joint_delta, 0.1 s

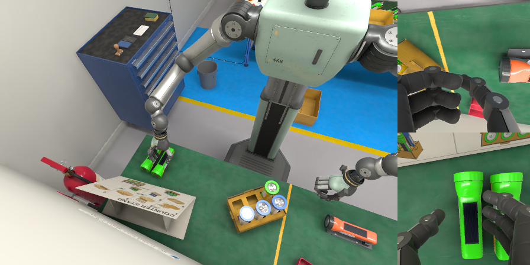R joints -1 47 -2 91 -58 -38 156, 511 -451 900, 39 2 -92, 8 -100 1, 52, tips 0 -36 145, 23 34 147, 0 34 147, -23 34 146. L joints 72 78 -114 124 -34 -24 25, 382 301 945, 25 -21 -94, 12 98 -18, 0, tips 0 1 145, 23 -11 109, 0 -11 108, -23 -10 108. Torso joints 918. Base. Camera 808 4 1872, -45 -30 -84, -45 89 -8

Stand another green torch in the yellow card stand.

R528502493466469506503501t500500500i500501500m500501500r500500500 L498501499500503499498501t500500500i500500500r500500500 T501 B500500500
